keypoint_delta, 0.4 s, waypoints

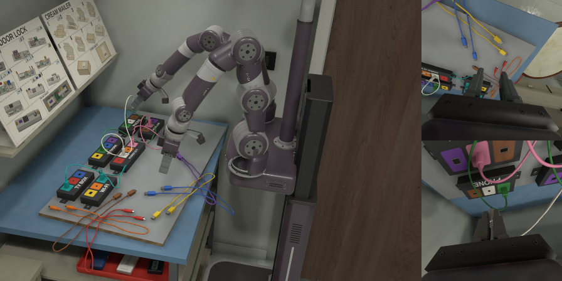R -283 930 1870, -60 78 18, -28 1 -96, 12. L -104 871 1293, -24 97 3, -9 1 -100, 36. Base. Camera 1074, 3 51 86, 100 -6 0

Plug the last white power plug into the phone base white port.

R503532498498500495501500504 L500500500 B500500500
